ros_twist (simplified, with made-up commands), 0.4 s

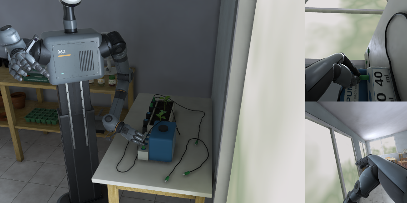R 503 -209 637, 72 51 -47, 69 -58 44, 96, tips 17 -13 122, 29 106 123, 6 107 125, -18 107 121. L 306 277 95, 19 79 -58, -95 1 -31, 0, tips 14 -38 124, 24 -52 125, 6 -44 72, -13 -40 64. Base. Camera 1576 -242 997, -82 37 -43, 41 91 1

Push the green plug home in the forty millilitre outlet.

right_twist: {linear: {x: 0.000, y: 0.000, z: 0.000}, angular: {x: 0.00, y: 0.00, z: 0.00}}
right_gripper: {position: 0.096}
right_thumb: {thumb_x: 0.000, thumb_y: 0.000, thumb_z: 0.000}
right_index: {index_x: 0.000, index_y: 0.000, index_z: 0.000}
right_middle: {middle_x: 0.000, middle_y: 0.000, middle_z: 0.000}
right_ring: {ring_x: 0.000, ring_y: 0.000, ring_z: 0.000}
left_twist: {linear: {x: -0.005, y: 0.001, z: -0.018}, angular: {x: 0.00, y: 0.00, z: 0.00}}
left_gripper: {position: 0.000}
left_thumb: {thumb_x: 0.000, thumb_y: 0.000, thumb_z: 0.000}
left_index: {index_x: 0.000, index_y: 0.000, index_z: 0.000}
left_middle: {middle_x: 0.000, middle_y: 0.000, middle_z: -0.012}
left_ring: {ring_x: 0.000, ring_y: -0.001, ring_z: -0.011}
cmd_vel: {linear: {x: 0.000, y: 0.000}, angular: {z: 0.000}}
